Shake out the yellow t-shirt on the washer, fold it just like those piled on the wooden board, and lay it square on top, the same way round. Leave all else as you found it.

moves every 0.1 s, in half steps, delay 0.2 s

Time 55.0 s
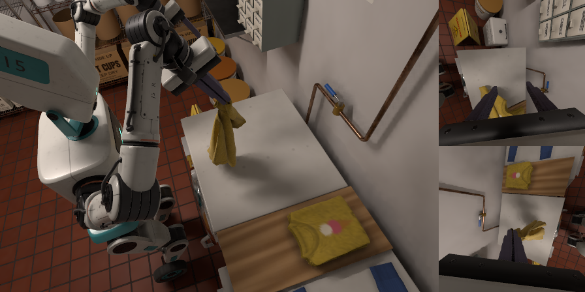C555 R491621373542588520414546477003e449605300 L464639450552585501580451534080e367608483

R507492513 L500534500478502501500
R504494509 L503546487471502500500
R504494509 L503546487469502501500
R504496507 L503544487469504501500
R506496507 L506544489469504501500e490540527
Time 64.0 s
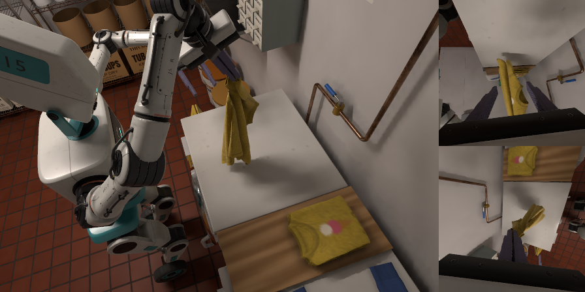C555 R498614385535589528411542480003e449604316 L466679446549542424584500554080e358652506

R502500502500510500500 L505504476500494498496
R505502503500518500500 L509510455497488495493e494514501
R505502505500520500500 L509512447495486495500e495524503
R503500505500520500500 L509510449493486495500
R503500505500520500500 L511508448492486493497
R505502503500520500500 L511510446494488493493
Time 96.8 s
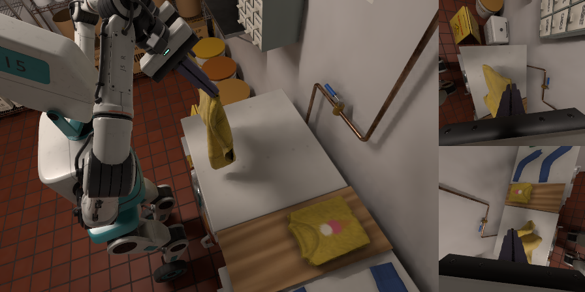C555 R484612370553585501420550465003e439597308 L462636442552585501580451534002e368606480

hold
hold
hold
hold
hold
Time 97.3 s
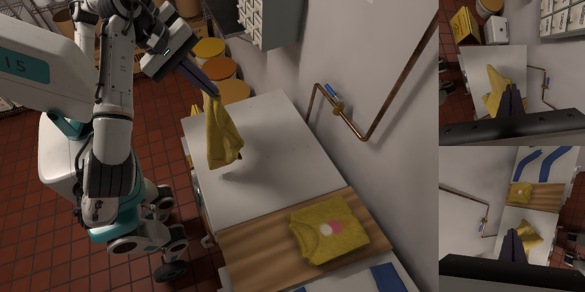C555 R484612370553585501420550466003e439597308 L462636442552585501580451534002e368606480

hold
hold
hold
hold
hold
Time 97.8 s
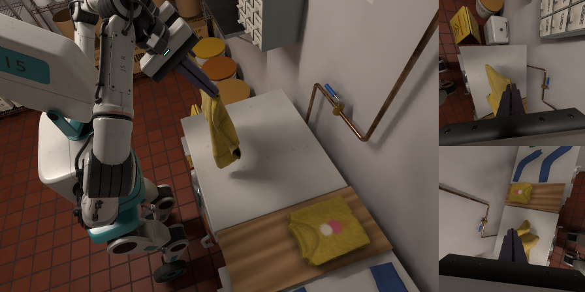C555 R484612370553585501420550466003e439597308 L462636442552585501580451534002e368606480

hold
hold
hold
hold
hold
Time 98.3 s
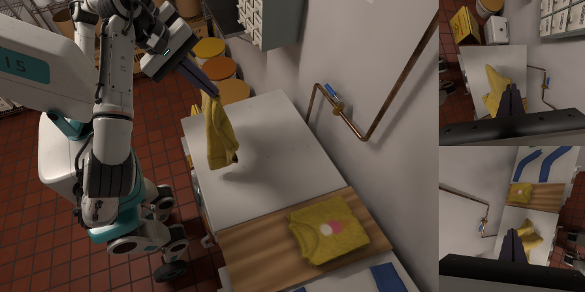C555 R484612370553585501420550466003e439597308 L462636442552585501580451534002e368606480

hold
hold
hold
hold
hold
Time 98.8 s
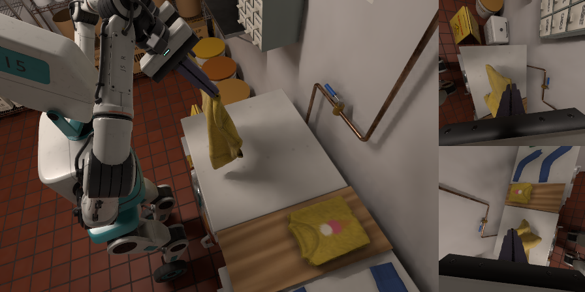C555 R484612370553585501420550466003e439597308 L462636442552585501580451534002e368606480

hold
hold
hold
hold
hold
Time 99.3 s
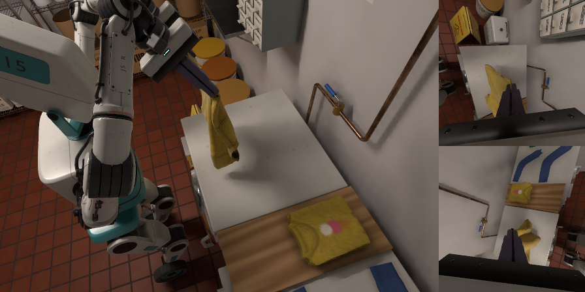C555 R484612370553585501420550466003e439597308 L462636442552585501580451534002e368606480

hold
hold
hold
hold
hold
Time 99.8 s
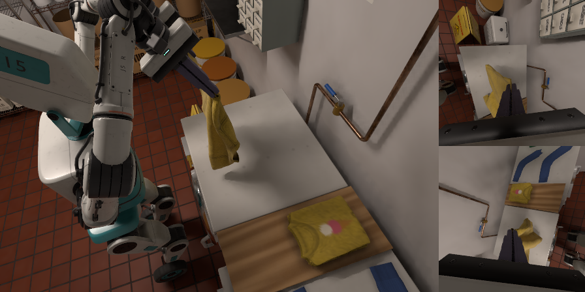C555 R484612370553585501420550466003e439597308 L462636442552585501580451534002e368606480

hold
hold
hold
hold
hold
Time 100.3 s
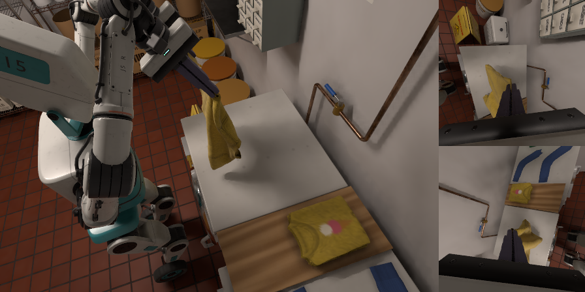C555 R484612370553585501420550466003e439597308 L462636442552585501580451534002e368606480

hold
hold
hold
hold
hold
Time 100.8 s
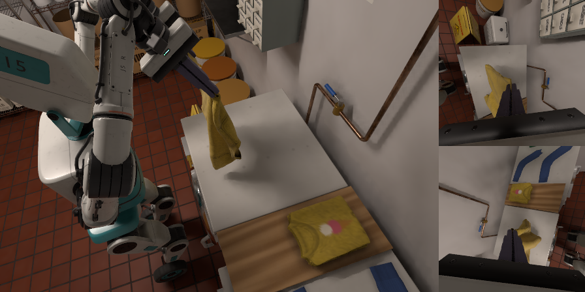C555 R484612370553585501420550466003e439597308 L462636442552585501580451534002e368606480

hold
hold
hold
hold
hold
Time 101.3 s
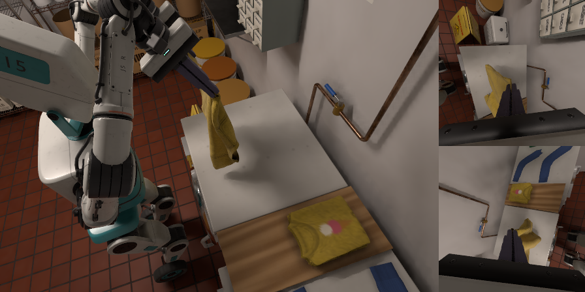C555 R484612370553585501420550466003e439597308 L462636442552585501580451534002e368606480

hold
hold
hold
hold
hold
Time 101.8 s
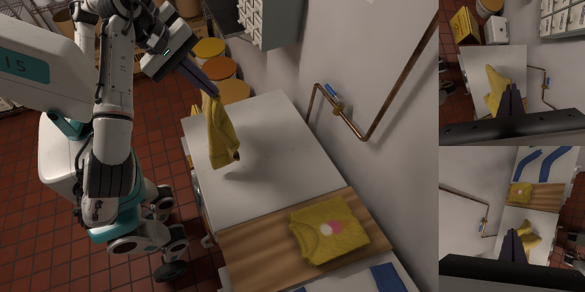C555 R484612370553585501420550466003e439597308 L462636442552585501580451534002e368606480

hold
hold
hold
R487504488502498502500 L481494488500498500500
R477508478506494501500 L462490476500496500500
R471508472508492500500 L454488469502494500500
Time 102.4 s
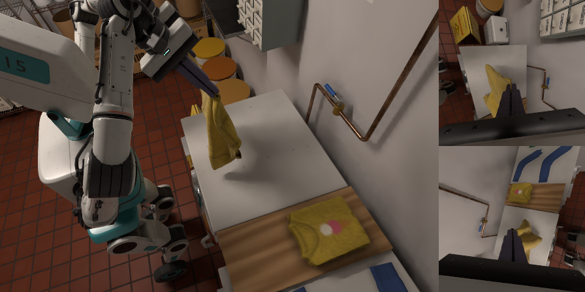C555 R484612370553585501420550465003e439597308 L461636442552585501580451534002e368606480

R471506472506494501500 L454490469502494500500e494496499
R472508475504494501500 L455490471500494502500e502502502
R472510475504494501500 L456492475500494502500e502500500
R472508473506494501500 L455490473500494502500
R469508472506492501500 L455490471500494502500
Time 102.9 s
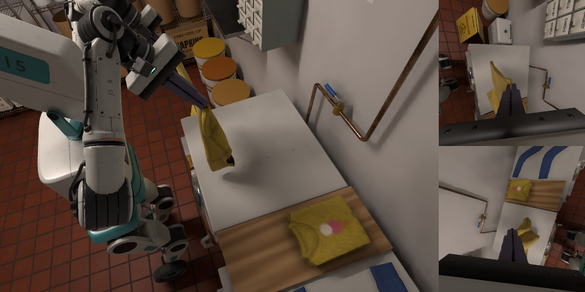C555 R477615363553585509423552464003e439600295 L449633434552585505578450539002e365604480

R472510473506492501500 L455490471502494502500e495490489
R472508475506494501500 L457490471502494500500e502492491
R472508475506494501500 L457490471500494500500
R472508473506494501500 L455490473500494502500
R472508473504494501500 L455490473500494502500
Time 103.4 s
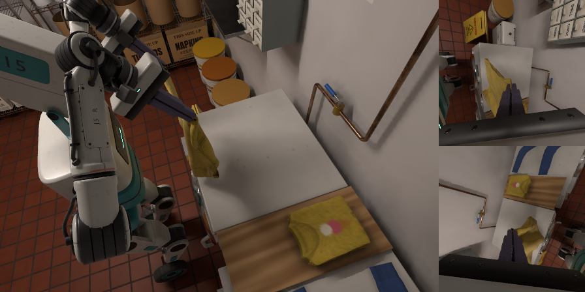C555 R469617356552583518425555463003e438604284 L437631425552585509576450542002e364602478

R472508473504494501500e488518466 L457490471500494502500
R472508475506492501500e486520464 L457490471500494500500
R474508475506494501500 L457490473502494500500e500490484
R484504485 L474494483e510496492
R495502495500498500500 L493500497500498502500
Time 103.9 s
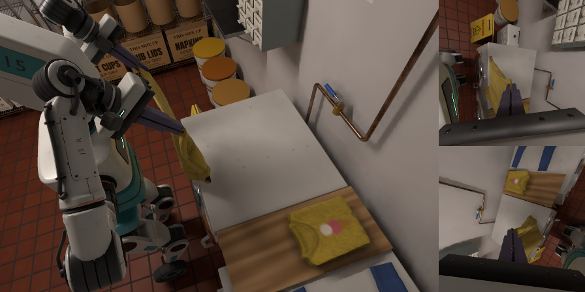C555 R461619348551582526428557461003e436610273 L425628418551585512573450546002e360598473

hold
hold
hold
hold
hold
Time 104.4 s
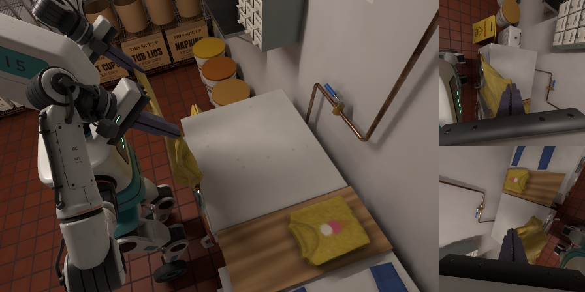C555 R460620347550582528428557461003e435612271 L423627416550586513573450547002e362597472

hold
hold
hold
hold
hold
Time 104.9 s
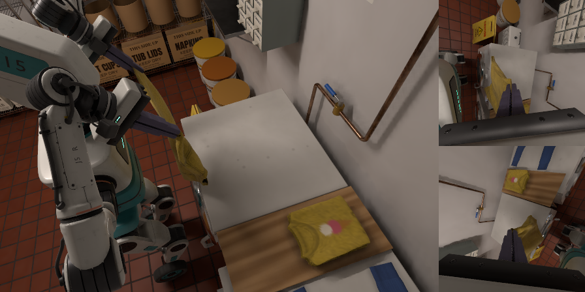C555 R460620347550582527428557461003e435612271 L423627416550586513573450547002e362597472

hold
hold
hold
hold
hold
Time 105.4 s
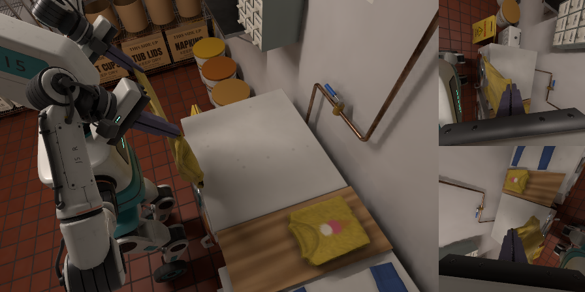C555 R460620347550582527428557461003e435612271 L423627416550586513573450547002e362597472

hold
hold
hold
hold
hold
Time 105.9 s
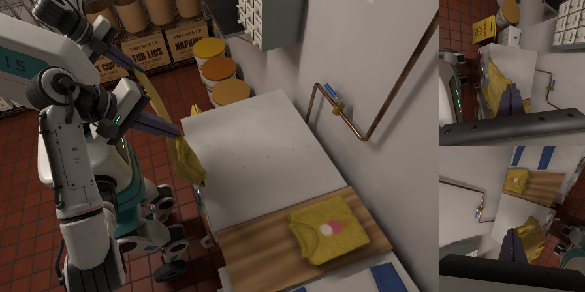C555 R460620347550582527428557461003e435612271 L423627416550586513573450547002e362597472

hold
hold
hold
hold
hold
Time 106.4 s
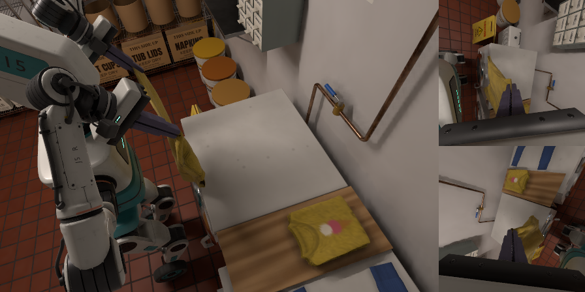C555 R460620347550582527428557461003e435612271 L423627416550586513573450547002e362597472

hold
hold
hold
hold
hold
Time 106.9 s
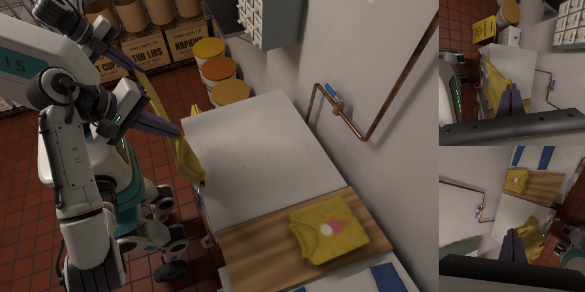C555 R460620347550582527428557461003e435612271 L423627416550586513573450547002e362597472

hold
hold
hold
hold
hold
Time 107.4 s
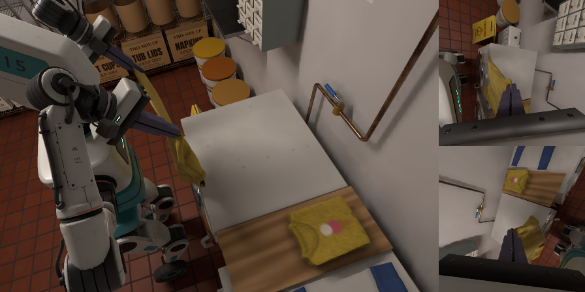C555 R460620347550582527428557461003e435612271 L423627416550586513573450547002e362597472

hold
hold
hold
hold
hold
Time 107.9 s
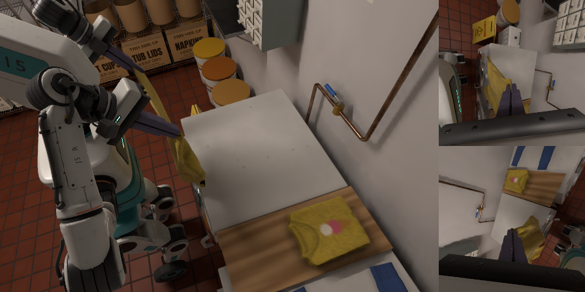C555 R460620347550582527428557461003e435612271 L423627416550586513573450547002e362597472

hold
hold
hold
hold
hold
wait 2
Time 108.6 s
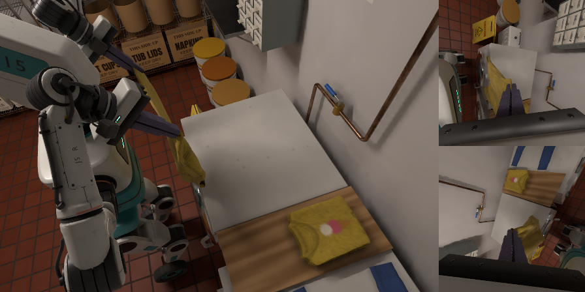C555 R460620347550582527428557461003e435612271 L423627416550586513573450547002e362597472

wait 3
R500504502 L502504500
R505524503 L504524501
R509548504 L507548503
R511560506 L509558504
R514556507500502500500 L511556504498500500500
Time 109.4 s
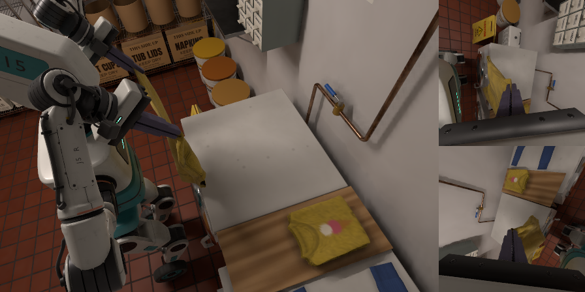C555 R460622347550582527428557461003e436613270 L423630416550586513573450547002e362598472

R526540515 L519544510500500500500e505512515
R540522522502502498500 L528528516502502500500e507512513
R547514527502502498500 L533522519502504500500e511512512
R549512526502504498500 L535520519
R549512526501504496500e511496514 L535520519502502500500
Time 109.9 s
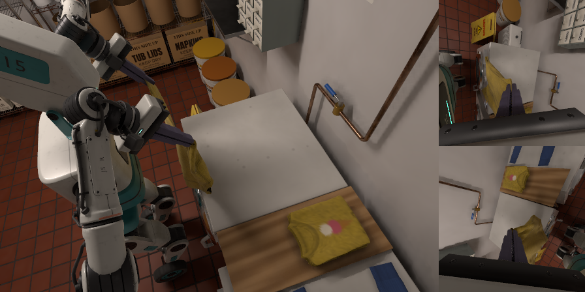C555 R467634351551582527428558462003e440618269 L428642419550586513573450547002e365602477

R549516526501504496500 L533522519504504499500
R549524526503502495500 L535534521
R549536528 L540544522503502497500
R552542530502502498500 L542550522
R552542530502504498500 L542550522502502500500
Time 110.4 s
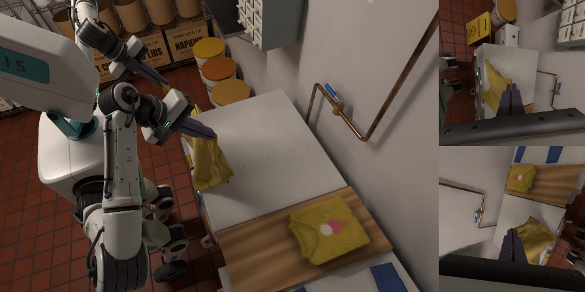C555 R480639358554580526428560465003e444618273 L437649424550585514575449543002e369606480

R551542528e518506515 L542552522502504500500e517520513
R551542528501502496500 L542550522
R549542528501502496500 L540550522502502498500
R549542528501502496500 L540550522503502497500
R549542526502502498500 L540546522
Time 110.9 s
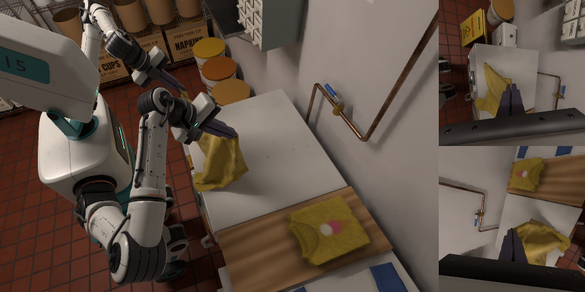C555 R494651366556579525428561467003e450620278 L449663430551585514575448540002e375611484

R544544525502502498500 L539540520502502500500
R544544525 L540538522
R544544525502502498500e519510520 L540538522502502500500e515516505
R544544525e517508521 L540540522
R542546524502502498500 L537538520502502498500
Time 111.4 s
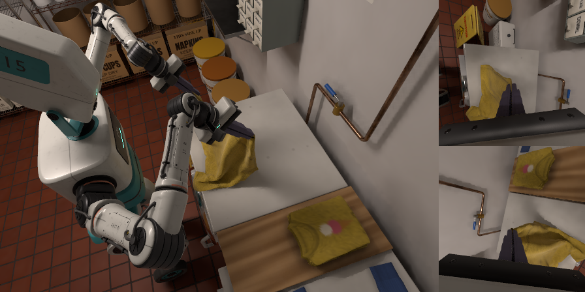C555 R507663374558578525429563469003e457624284 L460676436551585515576447538002e381618487

R542546525 L537540520502502498500
R544544525502500498500 L540538522502502498500
R544544525502500498500 L540538522502502500500
R544546523502502498500 L540538522502502500500
R544544525502502498500 L540540522
